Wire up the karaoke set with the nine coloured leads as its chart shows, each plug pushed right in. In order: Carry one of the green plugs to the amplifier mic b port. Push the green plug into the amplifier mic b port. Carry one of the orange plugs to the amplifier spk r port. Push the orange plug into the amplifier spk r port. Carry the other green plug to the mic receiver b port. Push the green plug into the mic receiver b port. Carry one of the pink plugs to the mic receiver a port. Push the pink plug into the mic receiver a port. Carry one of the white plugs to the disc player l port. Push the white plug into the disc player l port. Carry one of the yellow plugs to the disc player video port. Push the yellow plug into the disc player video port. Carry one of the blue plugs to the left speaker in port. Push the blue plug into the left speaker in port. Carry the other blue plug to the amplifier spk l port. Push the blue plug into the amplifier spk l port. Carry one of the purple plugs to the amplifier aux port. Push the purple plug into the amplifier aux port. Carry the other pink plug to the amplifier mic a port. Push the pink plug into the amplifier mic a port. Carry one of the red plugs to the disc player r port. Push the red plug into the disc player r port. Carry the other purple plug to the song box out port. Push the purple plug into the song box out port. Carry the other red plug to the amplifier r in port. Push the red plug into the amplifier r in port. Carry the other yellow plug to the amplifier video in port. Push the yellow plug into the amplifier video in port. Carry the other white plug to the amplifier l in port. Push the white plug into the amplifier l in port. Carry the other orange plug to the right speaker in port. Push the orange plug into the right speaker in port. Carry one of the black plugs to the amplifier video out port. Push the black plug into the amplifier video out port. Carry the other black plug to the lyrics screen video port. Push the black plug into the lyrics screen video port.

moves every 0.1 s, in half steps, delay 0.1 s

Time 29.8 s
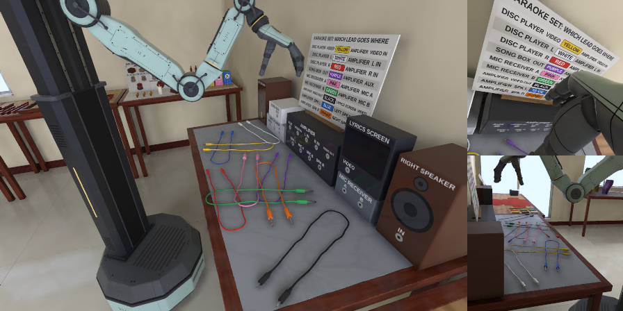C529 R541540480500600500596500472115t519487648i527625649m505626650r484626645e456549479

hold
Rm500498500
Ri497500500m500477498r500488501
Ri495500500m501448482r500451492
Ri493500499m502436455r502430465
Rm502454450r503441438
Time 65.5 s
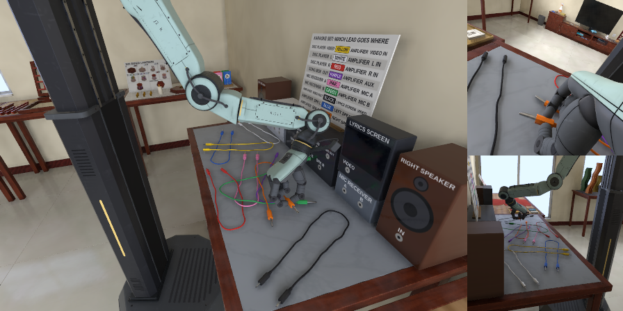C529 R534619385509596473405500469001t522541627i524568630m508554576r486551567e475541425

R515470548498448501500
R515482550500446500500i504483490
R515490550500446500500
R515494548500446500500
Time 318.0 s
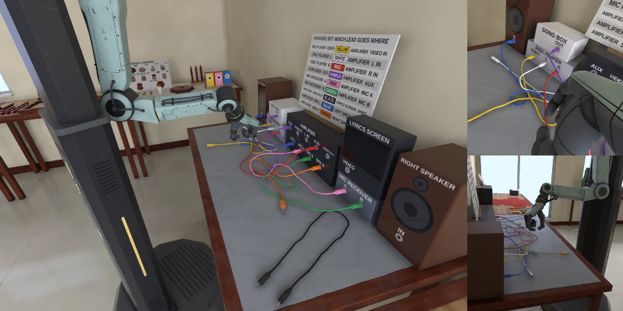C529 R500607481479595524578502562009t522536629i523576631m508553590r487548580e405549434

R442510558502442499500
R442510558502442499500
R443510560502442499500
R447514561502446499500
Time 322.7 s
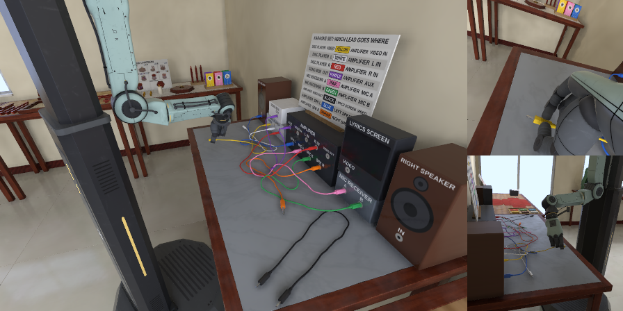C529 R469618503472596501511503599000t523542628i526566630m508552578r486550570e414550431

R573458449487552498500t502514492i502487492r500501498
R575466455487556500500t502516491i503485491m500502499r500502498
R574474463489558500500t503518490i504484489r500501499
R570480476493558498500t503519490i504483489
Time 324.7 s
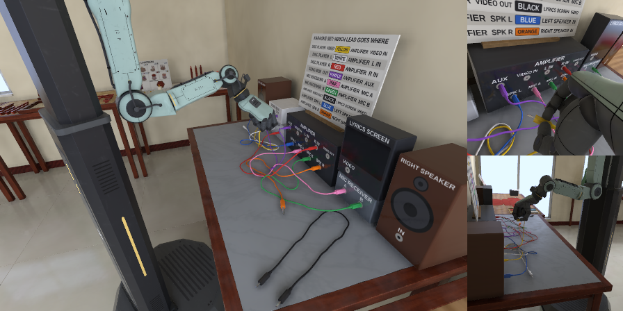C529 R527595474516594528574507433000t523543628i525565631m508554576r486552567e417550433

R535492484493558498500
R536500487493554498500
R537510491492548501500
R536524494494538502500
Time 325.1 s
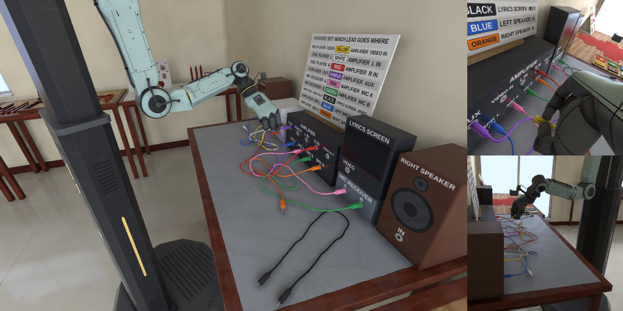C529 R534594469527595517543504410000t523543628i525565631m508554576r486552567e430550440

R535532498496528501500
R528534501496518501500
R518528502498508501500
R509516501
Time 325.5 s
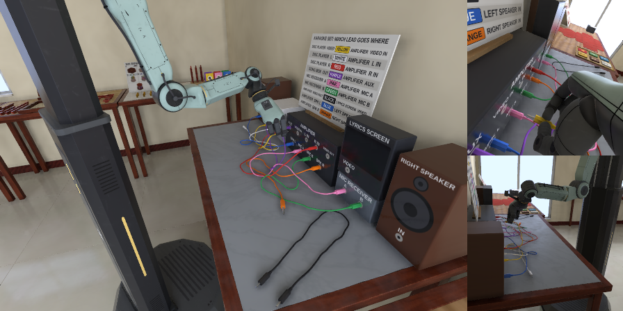C529 R543601468528596507521501402000t523543628i525565631m508554576r486552567e442548448

R503504501t502519490i503483489
Rt502517491i503485490m500500499
Rt502513494i502488494m500500498r500501499
Rt501509495i501491495m500500499
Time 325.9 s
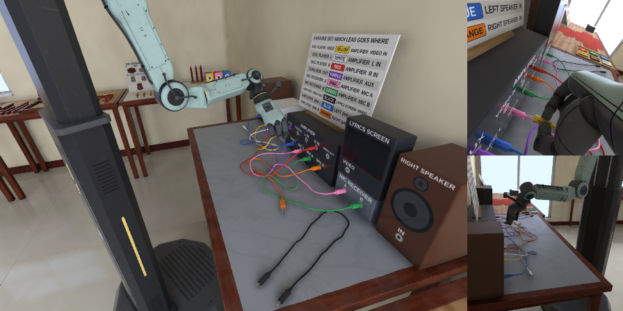C529 R543603469529596507521501402000t523543628i525565631m508554575r486552567e443548449

hold
Rt501510495m500500501
hold
R502500499
R511502502r500499501
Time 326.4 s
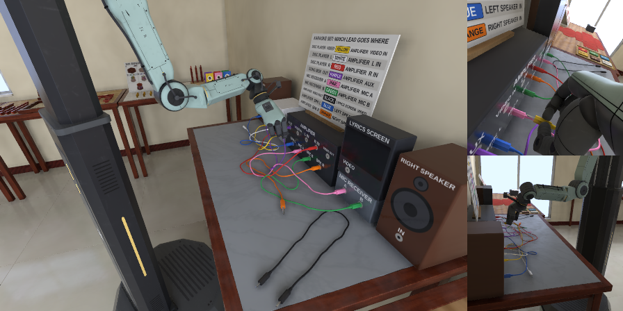C529 R543603469529596507521501402000t523542628i525565631m508554575r486553566e443548449

R520504503
R523504505500498500500
R523504505
R525502506
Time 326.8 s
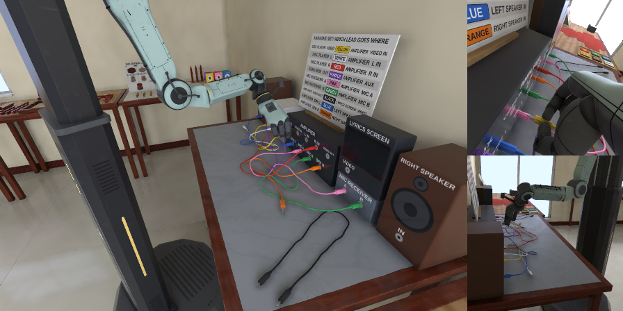C529 R546603469528596507521501402000t523542628i525565631m508554575r486552567e446547450

R523502505
R517500505
R511500502
R507500502
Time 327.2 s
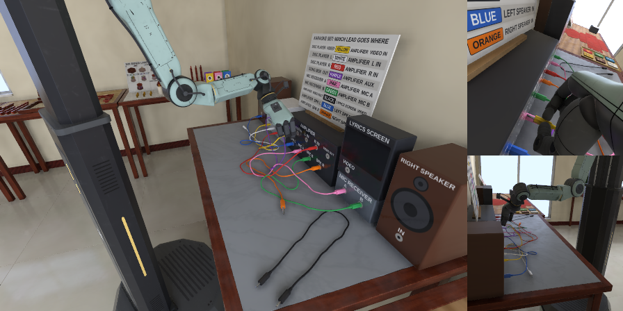C529 R552604470528596507521501402000t523542628i525565631m508554575r486552567e451545452

R507498502
R507498502
R507498502
R510496503
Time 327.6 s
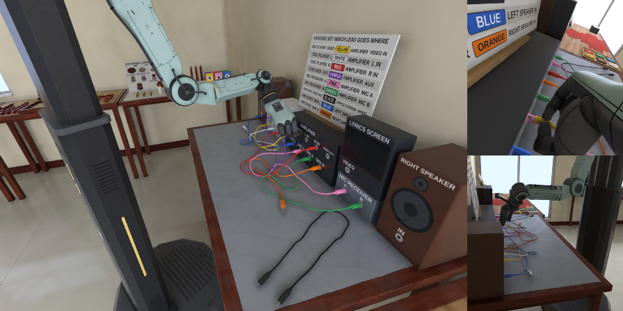C529 R553604471528596507522501402000t523542628i525566631m508554575r486552567e452545453

R510498503t502512494i502489494
R507500502t503514493i503487493
Rt503516492i503486491
Rt504518491i504484490
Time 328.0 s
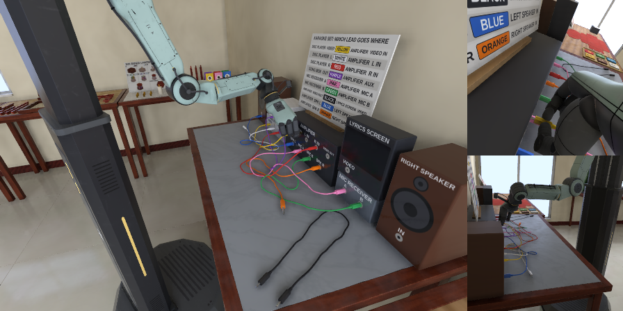C529 R554604471528596507522501402000t522542628i525566631m508554575r486552567e453544454

Rt504520489i504482488
R500500500i504481488
hold
hold
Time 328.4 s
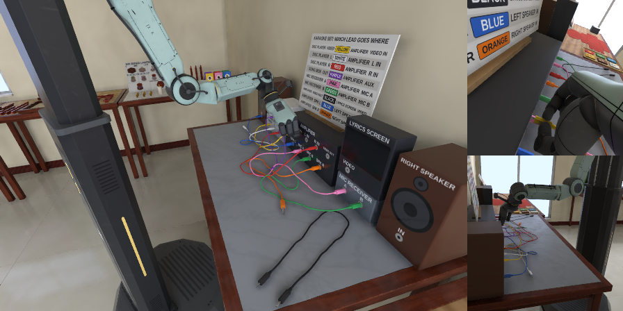C529 R554604471529596507522501402000t523543629i525565631m508554575r486552567e453544453

R502500499
R500500500
hold
hold
hold
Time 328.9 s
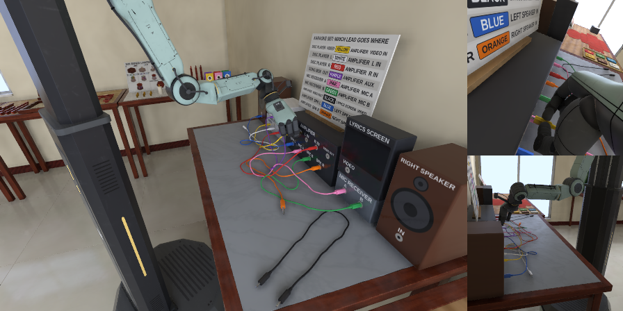C529 R554604471529596507522501402000t523542629i525565631m508554575r486552567e453545453

Ri504482488
Rt502510495i502491495
Rt500499500i500499500
Ri500501500
Rt500499500
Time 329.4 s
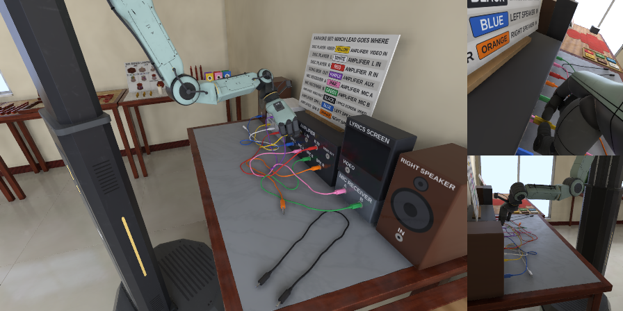C529 R554604471529596507521501402000t523541629i525566632m508554575r486552567e453545453

Ri500501499
Rt500499500i500501500
Rt500495500i499506500m500500501r500499501
Rt500492500i499510499m500499506r500498506
Rt500495500i499508499m500498509
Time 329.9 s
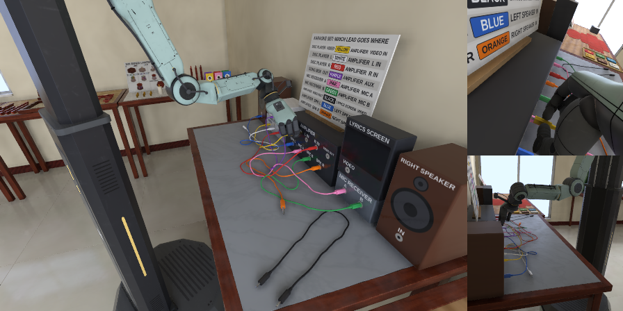C529 R554604471529596507521501402003t523539629i525569632m508554576r486551567e453544454

Rt500499500i500503499m500498509r500499507
Rt500503500m500500507r500499506
Ri500499500m500500505r500499506
R496502499499502498500
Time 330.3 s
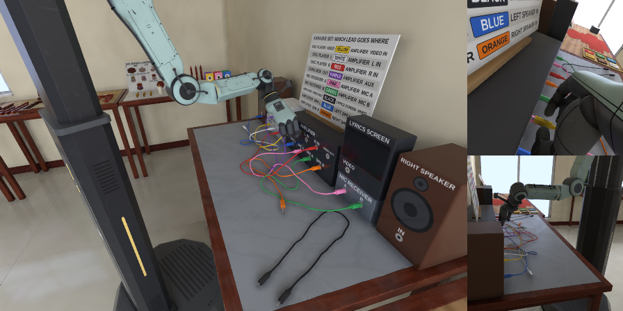C529 R554604471529596507522501402010t523535629i524576630m508552586r487549576e453544454

R488504496500506494500
R483504495499508492500
R482504496499510492500m500500501
R486504496500508494500
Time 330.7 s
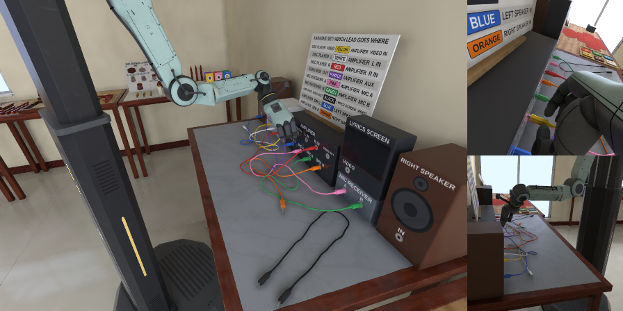C529 R552604470532594505518500402008t523537629i524576630m508552589r487548579e451545453

hold
hold
hold
Rt499503500i500496500
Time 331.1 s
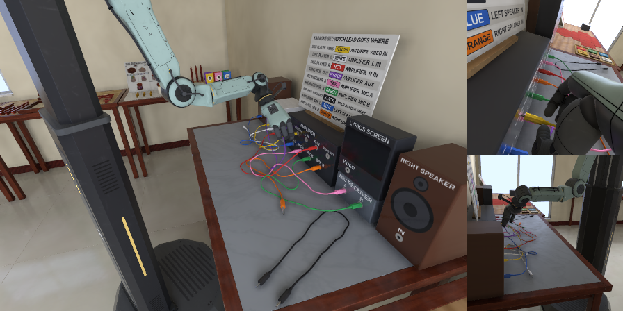C529 R551605470535593504514499401008t523537629i524576630m508552590r487548579e449546452

Rt499504500i500495500
Ri501495500
Rt500503500i500495500
Ri500495500
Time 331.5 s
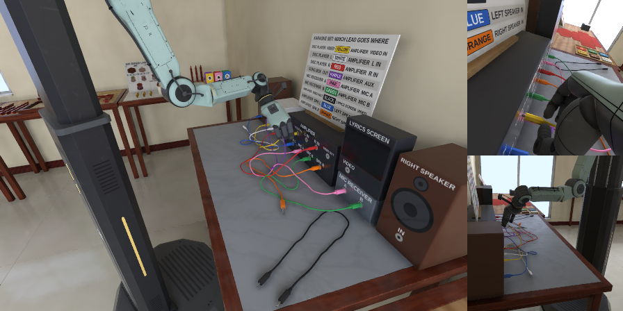C529 R551605470535594504514499401003t522540629i524572631m508552590r487548579e449546452

Rt500503500i500495500
Rt500504500i500495500
Rt500501499i500498499
Rt501507496i501494496m500500497r500500498
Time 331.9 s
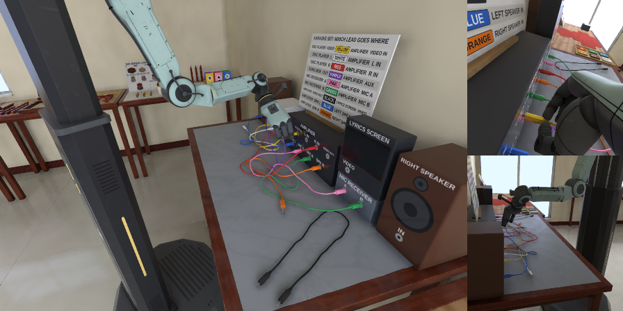C529 R551605470535594504514499401000t522543629i525566631m508552590r487548579e449546452

Rt502510494i502490493m500499496r500500496
R503500501503500501500t502512494i502489494
R506498504m500500496r500500496
R508496506m500500496r500500497
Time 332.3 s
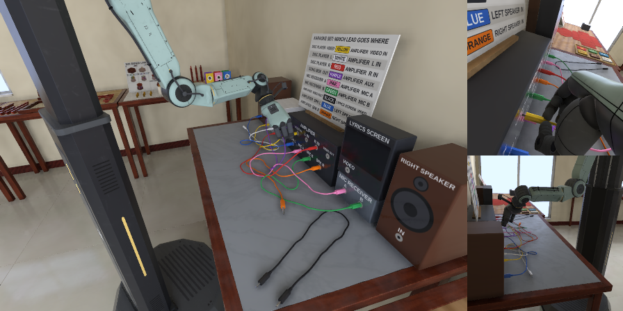C529 R551605470535594505514500401000t522544628i525564630m508551586r487549576e449546452

R513496506t503513494i503488494m500500496r500500497
R517498507t503515493i503486492m500500496r500501497
R520498508t504517491i504484490m500500496r500501497
R520496510t504518490i504482489m500500496r500501497
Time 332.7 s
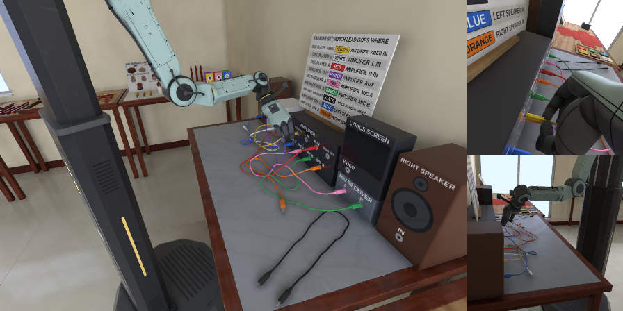C529 R552605470534594505514500401000t521545628i525565630m508552581r487549572e451545453

R523494511t504519489m500501497r500501497
hold
R520494510m500502498r500501498
R515496507502498499500
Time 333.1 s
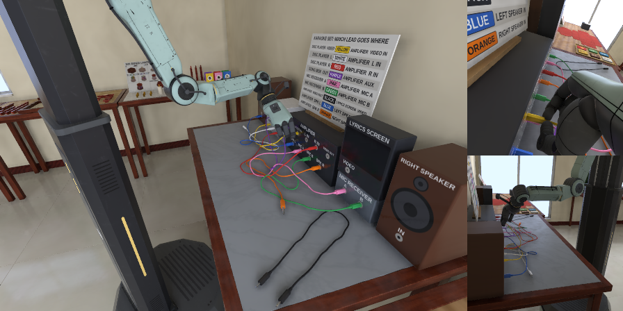C529 R553604471534594505514500401000t520546628i525565630m508553577r486550568e452545454

R505500502
R502502499
hold
R503500501
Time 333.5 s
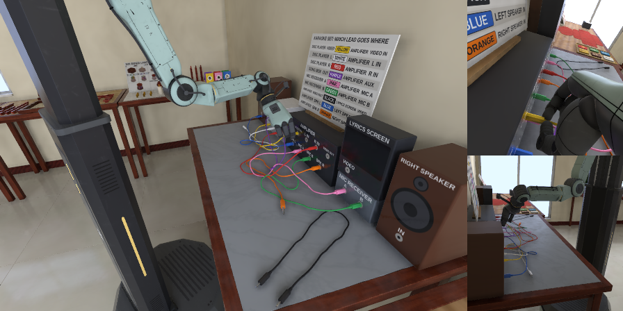C529 R552605471535594506514501401000t520546628i525564630m508554576r486551567e451545453

hold
Ri504481488r500501500
Rt504516491i503485491m500500501r500500501
Rt503505496i501496496m500499506r500498506
Rt502494500i499508500m500497510r500497509
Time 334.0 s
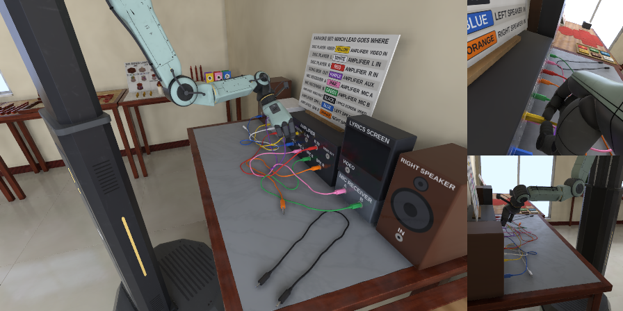C529 R552605471535594506514501401000t521546628i525564630m508554576r487551568e451545453

Rt501491501i498511501m499498510r500500508
Rt501490502i498512501m500498505r500499507
Ri499506501m500500503
Rt500498500m500501502
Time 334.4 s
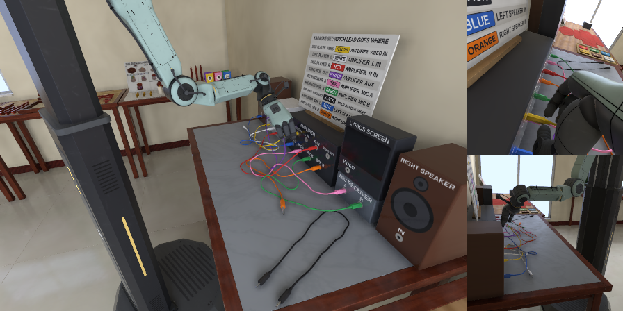C529 R553605471535594506514501401008t522536629i523576630m508551587r487549578e451545453

Rt500501500i500499500m500502503
R487494498
R467484497500498500500t500501500
R448478508500488500500
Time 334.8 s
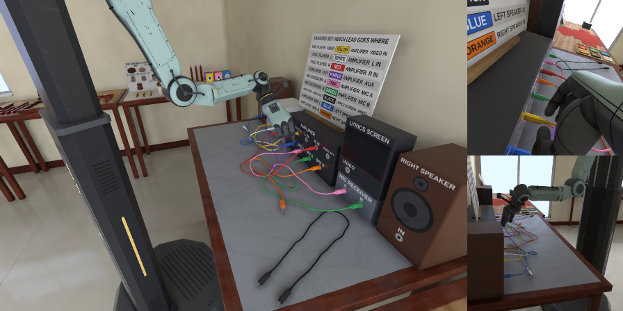C529 R551604470535594506515501401009t522536629i523576631m508553589r487548580e450546453

R433476528498476501500
R434480553498462501500
R446488576498450501500
R457492589498444501500
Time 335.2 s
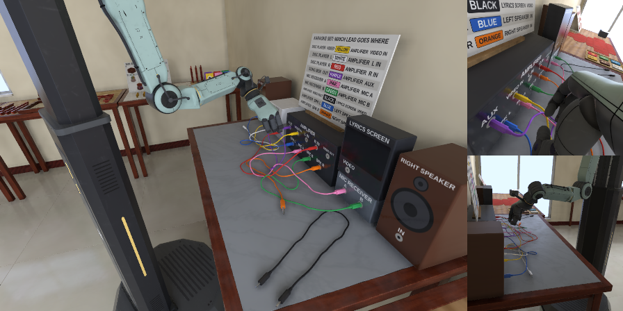C529 R537599479532594512537500407009t522536629i523576631m508553590r487548580e437549447

R463492594498442501500
R467492594498442501500
R467492594498442501500
R467492594498440501500
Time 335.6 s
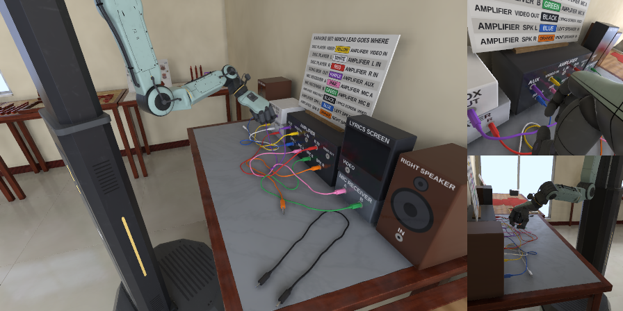C529 R528597500524595522573498431009t522536629i523576631m508553590r487548580e430550444

R468496596500440500500
R468502596500442500500
R467510594500442500500
R467522594501442502500
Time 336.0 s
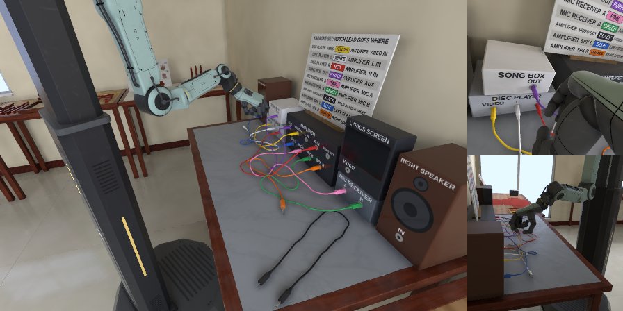C529 R521597522512595528595497470009t522536629i523576631m508553590r487548580e429550444

R469534593501442504500
R474544583501448504500
R478552571501456504500
R484556557501466502500
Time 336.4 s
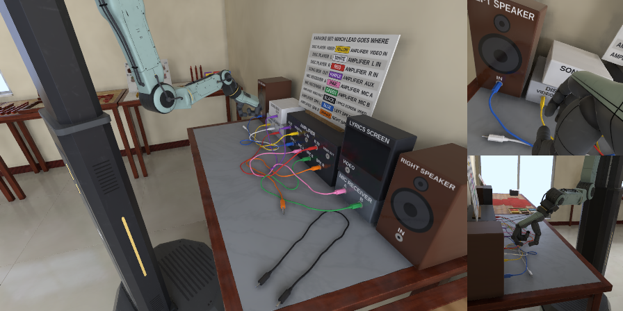C529 R513605541498596529599499510009t522536629i523576631m508553590r487548580e432549448

R490556537501476502500
R493548522503486501500
R497540510503494501500
R499526504
